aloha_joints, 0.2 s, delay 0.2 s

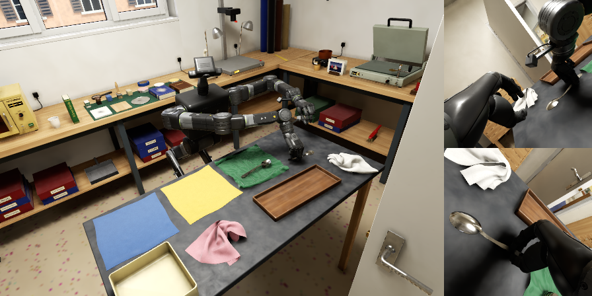R joints 106 -22 -95 42 63 -82 70, 609 171 19, -1 -10 -99, 100 -9 0, 8, tips 15 33 124, 24 56 126, 7 57 125, -10 42 58, -22 41 52. L joints 108 95 -93 118 89 -18 3, 521 365 125, 60 -24 -77, -71 29 -64, 23, tips 15 -28 124, 23 -66 125, 7 -66 125, -10 -41 66, -21 -39 59. Torso joints 177. Base. Camera 1319 -738 823, -70 46 -54, 59 80 -8
[1.884, 1.664, -1.628, 2.061, 1.551, -0.306, 0.045, 0.24, 0.015, -0.028, 0.124, 0.023, -0.066, 0.125, 0.007, -0.066, 0.125, -0.010, -0.041, 0.066, -0.021, -0.039, 0.059, 1.849, -0.390, -1.657, 0.726, 1.092, -1.423, 1.223, 0.09, 0.015, 0.033, 0.124, 0.024, 0.056, 0.126, 0.007, 0.057, 0.125, -0.010, 0.042, 0.058, -0.022, 0.041, 0.052, 0.177, 0.000, 0.000, 0.000]

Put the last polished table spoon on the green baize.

[1.884, 1.664, -1.628, 2.061, 1.550, -0.306, 0.046, 0.24, 0.015, -0.028, 0.124, 0.023, -0.066, 0.125, 0.007, -0.066, 0.125, -0.010, -0.041, 0.066, -0.021, -0.039, 0.059, 1.858, -0.392, -1.649, 0.722, 1.096, -1.430, 1.215, 0.00, 0.016, 0.045, 0.121, 0.023, 0.049, 0.124, 0.006, 0.051, 0.123, -0.010, 0.043, 0.057, -0.021, 0.042, 0.051, 0.177, 0.000, 0.000, 0.000]
